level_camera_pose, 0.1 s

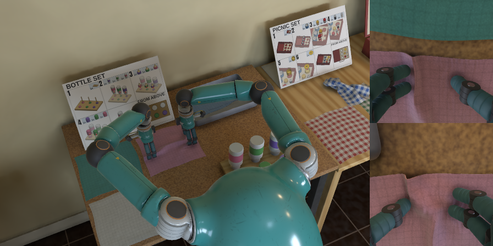R -64 1387 1214, 1 100 0, 38 0 -92, 48, tips 0 -34 146, 12 34 147, -12 28 147. L -232 1388 1147, 0 100 0, -37 1 93, 48, tips 0 32 145, 12 -33 146, -12 -32 146. Base. Camera 1405, -4 73 68, 100 6 0
R484847553501600500538500408048t500500500i500500500m500500500 L442847537500600500463501593048t500500500i500500500m500500500 B500500500

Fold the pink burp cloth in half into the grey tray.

R484848554501600500538499408043t500501500i500499500m500495500 L442848537500600500463501593000t500465486i500528492m500528492
